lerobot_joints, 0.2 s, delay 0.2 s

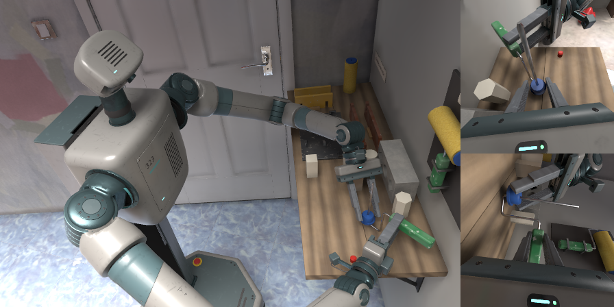R joints 62 23 -91 76 -142 -20 -62, 741 105 100, 41 91 0, 0 0 100, 29. L joints 41 41 -41 100 74 -67 -26, 667 161 42, 30 -60 -74, -89 -45 0, 46. Torso joints 735. Base. Camera 616 -579 997, -33 66 -67, 94 30 -16
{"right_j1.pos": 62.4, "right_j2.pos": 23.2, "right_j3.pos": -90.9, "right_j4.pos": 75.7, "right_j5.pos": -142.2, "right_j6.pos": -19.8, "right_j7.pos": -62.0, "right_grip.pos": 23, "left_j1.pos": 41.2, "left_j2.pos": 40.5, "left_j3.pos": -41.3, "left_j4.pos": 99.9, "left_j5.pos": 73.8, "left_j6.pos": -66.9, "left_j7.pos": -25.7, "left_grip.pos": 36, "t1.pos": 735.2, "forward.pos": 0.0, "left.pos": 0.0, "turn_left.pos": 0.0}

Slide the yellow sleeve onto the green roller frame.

{"right_j1.pos": 62.3, "right_j2.pos": 23.2, "right_j3.pos": -90.8, "right_j4.pos": 75.8, "right_j5.pos": -142.2, "right_j6.pos": -19.8, "right_j7.pos": -62.1, "right_grip.pos": 15, "left_j1.pos": 42.3, "left_j2.pos": 46.5, "left_j3.pos": -38.6, "left_j4.pos": 104.1, "left_j5.pos": 79.0, "left_j6.pos": -70.3, "left_j7.pos": -25.9, "left_grip.pos": 36, "t1.pos": 735.2, "forward.pos": -0.1, "left.pos": 0.2, "turn_left.pos": 0.0}
